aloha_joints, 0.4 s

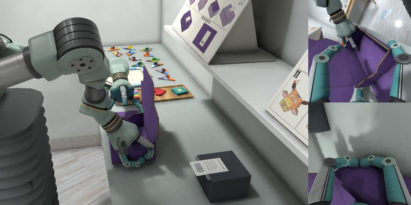R joints 115 7 -142 117 -148 62 145, 542 -77 779, 59 -3 -81, -68 53 -52, 10, tips 0 -11 132, 10 4 131, -14 9 132. L joints 49 50 -53 98 -73 65 156, 490 108 843, 3 -94 -35, -87 15 -47, 136, tips 0 80 146, 49 -28 150, -79 -46 140. Torso joints 235. Base. Camera 445 -907 1386, 13 89 -44, 99 -14 1
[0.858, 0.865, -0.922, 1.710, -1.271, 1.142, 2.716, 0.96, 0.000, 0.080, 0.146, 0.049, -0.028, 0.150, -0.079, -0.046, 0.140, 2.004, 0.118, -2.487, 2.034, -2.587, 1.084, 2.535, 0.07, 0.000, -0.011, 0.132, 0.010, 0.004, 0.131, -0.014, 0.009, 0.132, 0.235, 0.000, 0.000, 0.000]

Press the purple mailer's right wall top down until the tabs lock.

[0.881, 0.850, -0.925, 1.635, -1.260, 1.197, 2.654, 0.88, 0.001, 0.076, 0.148, 0.053, -0.030, 0.150, -0.072, -0.037, 0.145, 1.991, 0.102, -2.474, 1.969, -2.540, 1.057, 2.494, 0.05, 0.001, -0.011, 0.132, 0.008, 0.004, 0.130, -0.012, 0.009, 0.132, 0.235, -0.011, -0.007, -0.001]
